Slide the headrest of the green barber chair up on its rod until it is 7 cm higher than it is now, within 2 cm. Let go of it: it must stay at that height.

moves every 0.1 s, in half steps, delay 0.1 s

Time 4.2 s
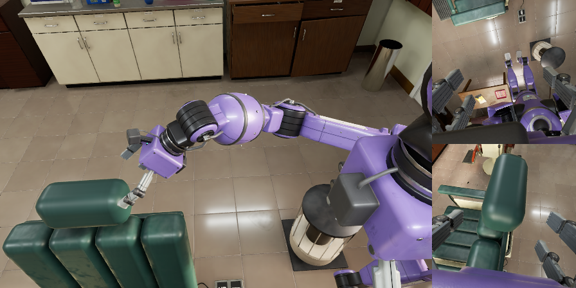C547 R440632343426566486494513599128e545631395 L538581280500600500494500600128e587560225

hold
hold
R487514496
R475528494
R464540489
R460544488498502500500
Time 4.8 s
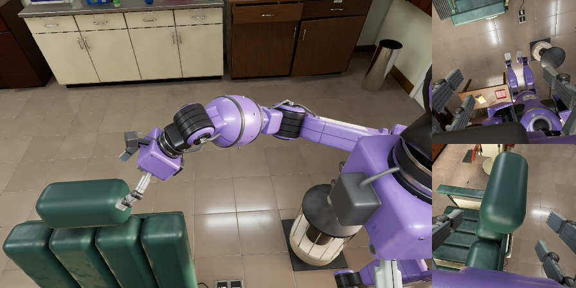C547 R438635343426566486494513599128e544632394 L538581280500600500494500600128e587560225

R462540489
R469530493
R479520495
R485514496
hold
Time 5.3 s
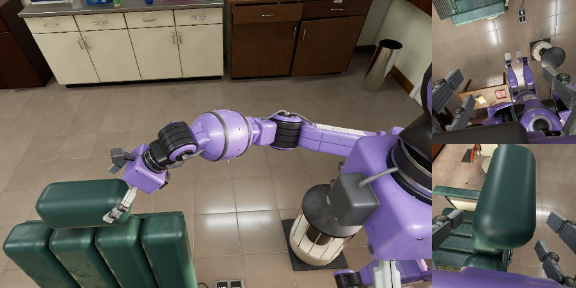C547 R429644340426566486494514599128e542635387 L538581280500600500494500600128e587560225

hold
hold
R500500500502500500460
R500500500502500500460
R500500500500500500460
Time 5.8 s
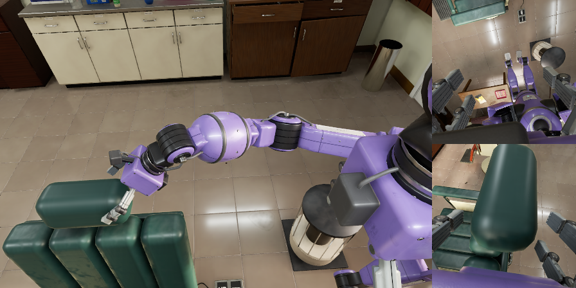C547 R428645340426566487494513599128e541635386 L538581280500600500494500600128e587560225

hold
R500500500500500500460
R500500500500500500460
R500500500500500500490
R500500500500500500490
R500498500500500500490
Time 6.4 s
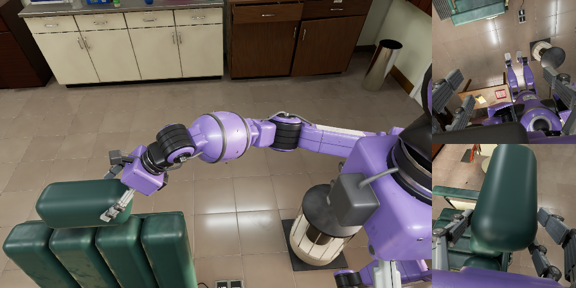C547 R428645340426566487494514599102e542635386 L538581280500600500494500600128e587560225

R500488502
R499474504
R499452506
R499428510
R500406514
R498396514
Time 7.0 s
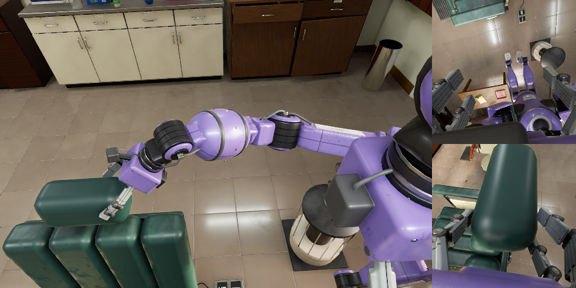C547 R428641341428568487495513599102e541633386 L537581280500600500494500600128e587560225

R500406512
R500418512
R506414511
R505424509
R505440507
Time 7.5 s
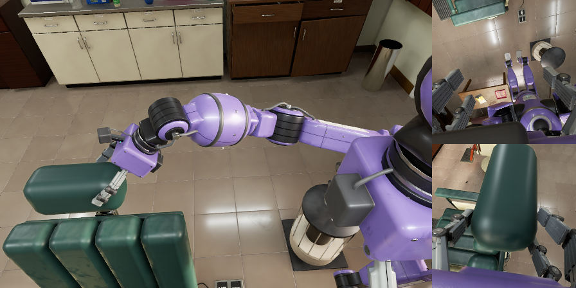C547 R427629342428569487495513599102e541625383 L537581280500600500494500600128e587560225

hold
hold
R499472504499500506526
hold
hold
hold
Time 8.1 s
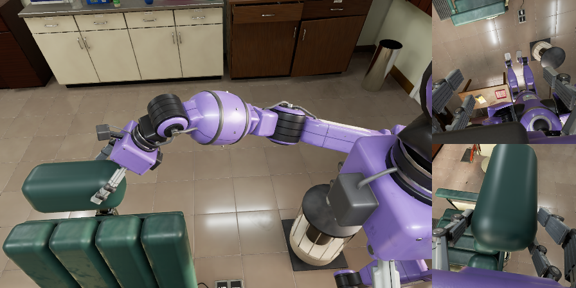C547 R427628342428569487495513599102e540623382 L538581280500600500495500600128e587560225

hold
hold
R502498500
R514486502
R531472505
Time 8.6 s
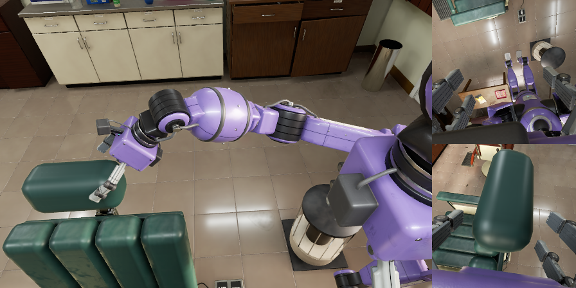C547 R427625343427567487494514599128e541622383 L538581280500600500494500600128e587560225

R548456509
R561444513
R567440512
R565442513
R552452508
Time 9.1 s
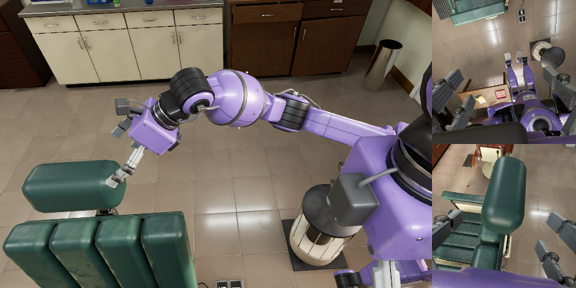C547 R441613345426566487495514599128e544619392 L538581280500600500494500600128e587560225

R537464507
R519482503
hold
R500500498
hold
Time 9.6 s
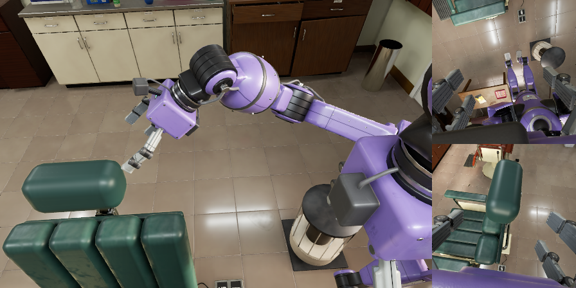C547 R449605347426566487495514599128e547616396 L538581280500600500494500600128e587560225

hold
hold
hold
R500500498
hold
hold
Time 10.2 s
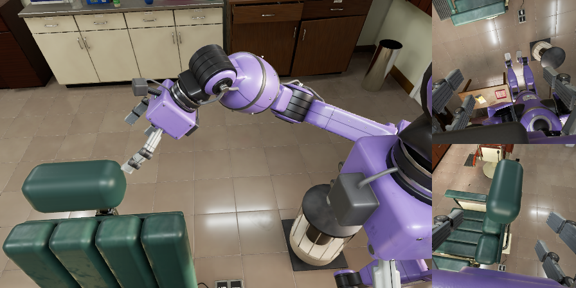C547 R449605347427567487494514599128e546616396 L538581280500600500494500600128e587560225

hold
hold
hold
hold
hold
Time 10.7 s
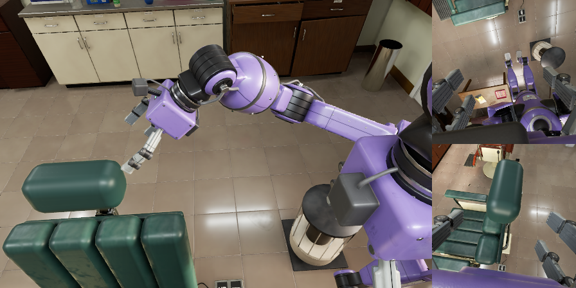C547 R449605347427567487494514599128e546616396 L538581280500600500494500600128e587560225

hold
hold
hold
hold
hold
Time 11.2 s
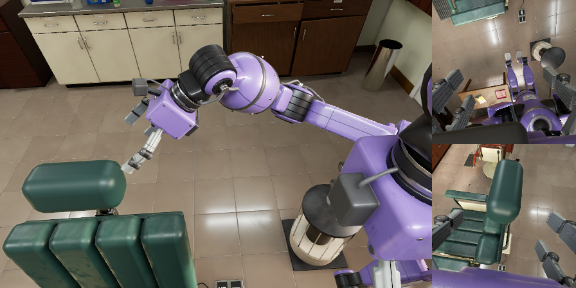C547 R449605347427567487494514599128e546616396 L538581280500600500494500600128e587560225

done
